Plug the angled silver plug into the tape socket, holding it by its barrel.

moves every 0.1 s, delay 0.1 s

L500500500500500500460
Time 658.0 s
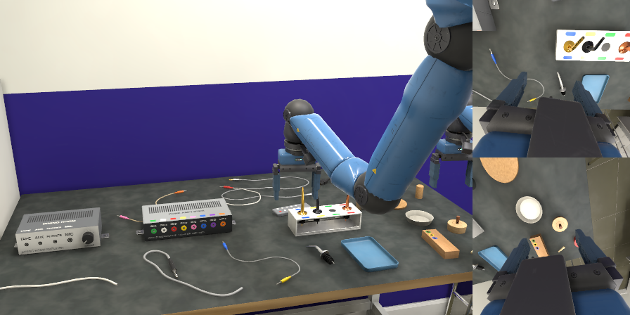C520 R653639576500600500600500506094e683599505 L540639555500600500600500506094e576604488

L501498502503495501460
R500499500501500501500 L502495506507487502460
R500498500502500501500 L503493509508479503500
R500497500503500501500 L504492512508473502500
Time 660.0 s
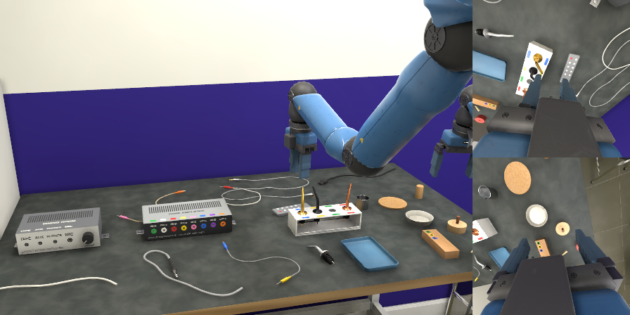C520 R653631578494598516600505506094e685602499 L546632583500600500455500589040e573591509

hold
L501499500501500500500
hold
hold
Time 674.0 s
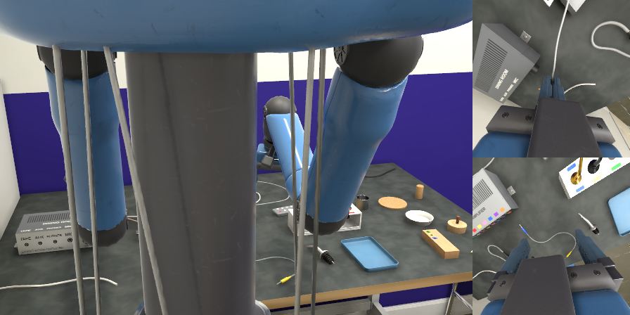C520 R525631545497598517599505488094e542602462 L409647535488599500564508423006e437608461

L451515477494527503500
L451516478494525503500
L451517480495519502500
L453518482497512501500
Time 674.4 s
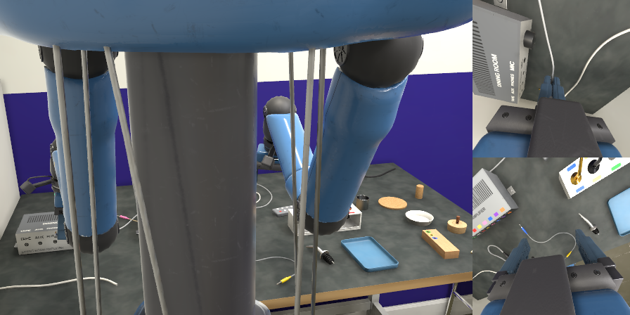C520 R525631545497598517599505488094e542602462 L388654524484599496530501405006e434609456

L463514487
L476509492500501501500
L489504497
hold
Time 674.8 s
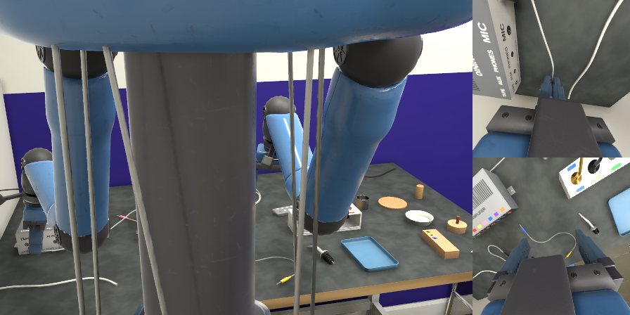C520 R525631545497598517599505488094e542602462 L374659519484599496523500403006e429609456

L500500500
hold
hold
hold
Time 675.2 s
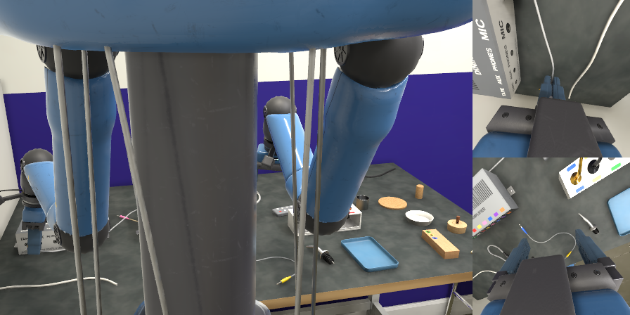C520 R525631545497598517599505488094e542602462 L374659519483598496523500403006e429609456

hold
hold
hold
L496504506
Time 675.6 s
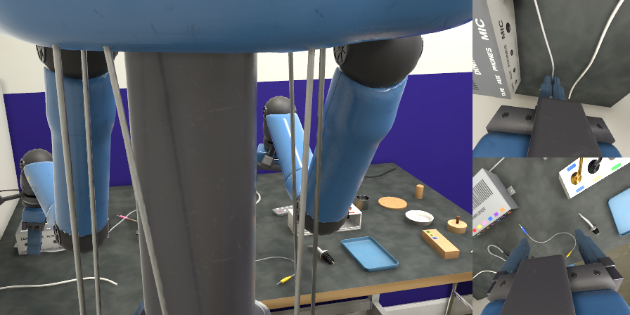C520 R525631545497598517599505488094e542602462 L374659519483598496523500403006e429609456

L490509512
L486512518
L486513521
L490509518
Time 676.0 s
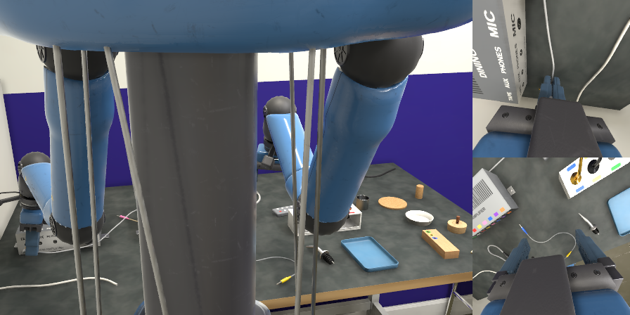C520 R525631545497598517599505488094e542602462 L370664525483599496523500403006e426607460

L495503513
L498500507
hold
hold
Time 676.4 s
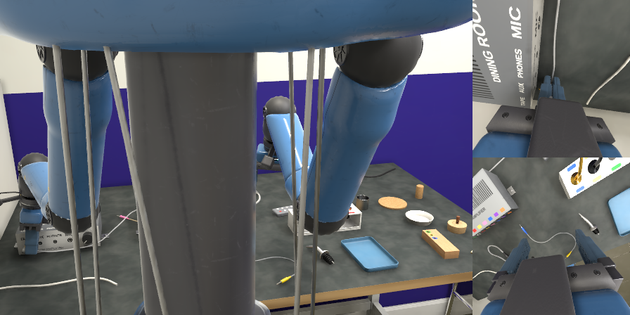C520 R525631545497598517599505488094e542602462 L367666530483598496523500403006e422604466

hold
L500500502500500500506
L500500505
L499499506
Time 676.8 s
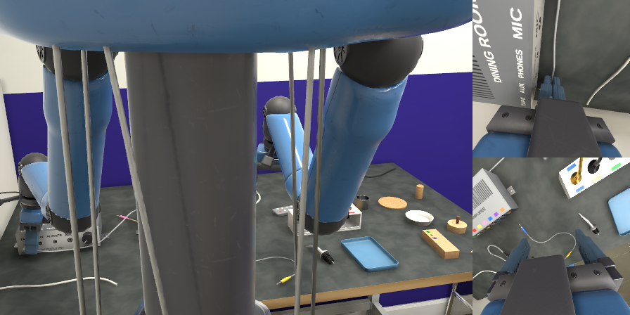C520 R525631545497598517599505488094e542602462 L367666530483599496523500403006e422604466

L499499505
L499500503501500500500
L499500503502500500500
L499499502
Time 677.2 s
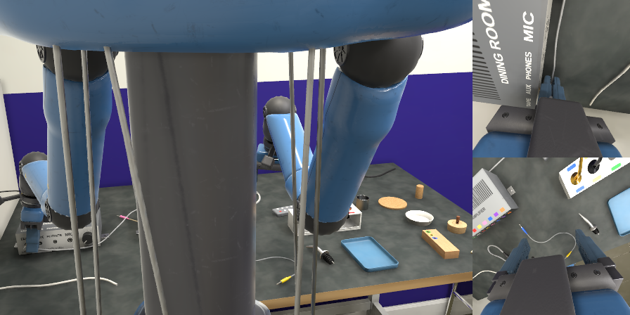C520 R525631545497598517599505488094e542602462 L367666532483599497523501403006e421603468

hold
hold
L499499502504501502508
L498499502507502502500
L498498502509502502500
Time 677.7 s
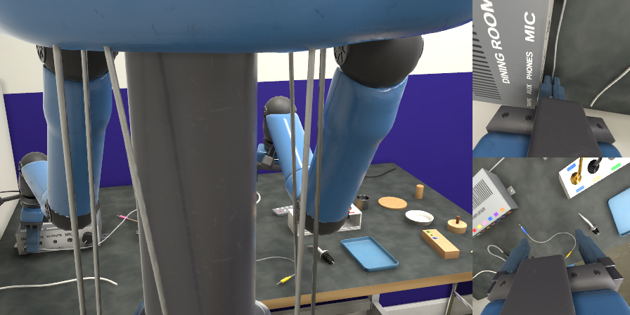C520 R525631545497598517599505488094e542602462 L367666533483598499522503403006e422603467

L498498503510502503500
L498498504509501503500
L498499505506501502508
hold
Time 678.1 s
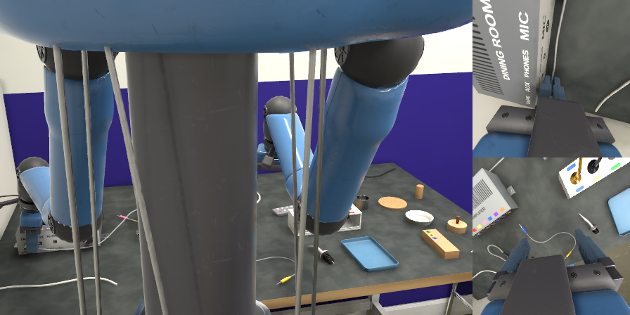C520 R525631545497598517599505488094e542602462 L367666533480597512520516403007e425606461

hold
hold
hold
L499499501501500500510
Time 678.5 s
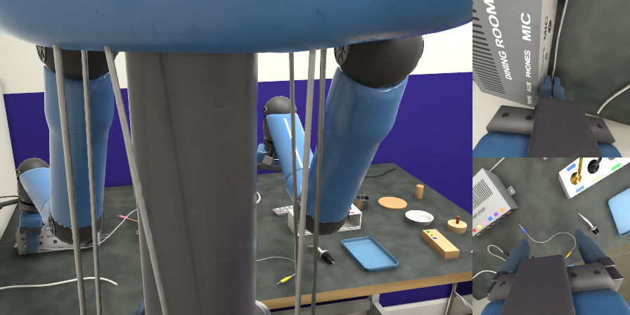C520 R525631545497598517599505488094e542602462 L367666534479597514519518404007e425606461

L499499500501500500506
L499499503
L499498503
L501492503
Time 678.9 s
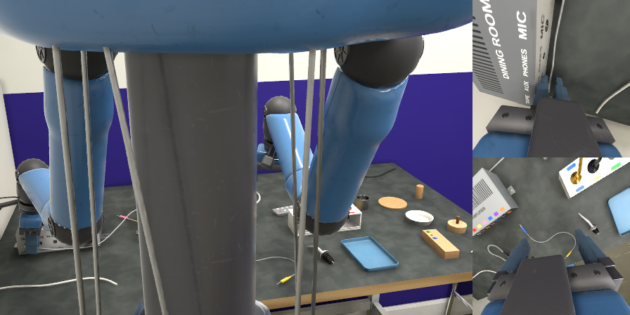C520 R525631545497598517599505488094e542602462 L367666533480597514519518404016e425607460

L502487500499500500488
L498489493492499499500
L493497484486497497500
L493505485488497497500
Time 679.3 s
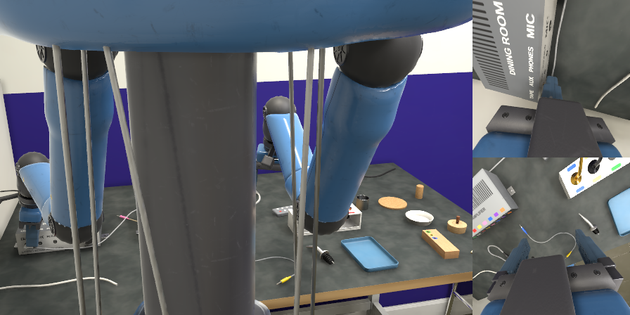C520 R525631545497598517599505488094e542602462 L367662532480598509520513403000e424606462

L497510490492498498500
L499509496
L499505501
L499502502
